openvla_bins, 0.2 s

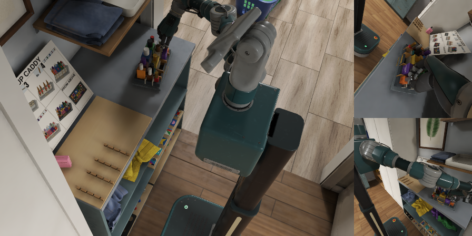R -46 -341 1677, -21 51 83, -45 71 -55, 6, tips 15 36 124, 23 58 125, 6 57 124, -10 42 56, -22 42 51. Base. Camera 1321, 6 -54 -84

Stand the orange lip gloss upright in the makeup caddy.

128 128 128 128 128 128 0 127 125 129 128 130 129 128 130 129 128 128 128 128 128 128 128 128 128
